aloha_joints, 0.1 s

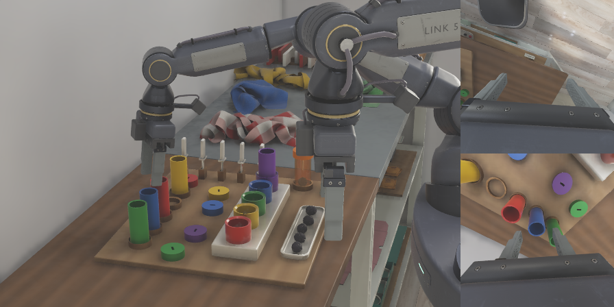R joints -7 63 0 39 -17 73 -18, 693 -145 140, 12 7 -99, -47 88 0, 56. L joints 10 -1 -3 92 -20 85 -12, 362 381 324, 0 0 -100, 0 100 0, 110. Torso joints 586. Base. Camera 415 1267 758, 8 -92 -37, -100 -7 -2
[0.174, -0.018, -0.050, 1.597, -0.343, 1.486, -0.208, 1.00, -0.122, 1.104, -0.003, 0.684, -0.300, 1.270, -0.314, 0.51, 0.586, 0.000, 0.000, 0.000]

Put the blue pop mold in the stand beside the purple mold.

[0.174, -0.019, -0.050, 1.598, -0.342, 1.486, -0.209, 1.00, -0.123, 1.136, -0.002, 0.640, -0.300, 1.270, -0.316, 0.51, 0.587, 0.000, 0.000, 0.001]
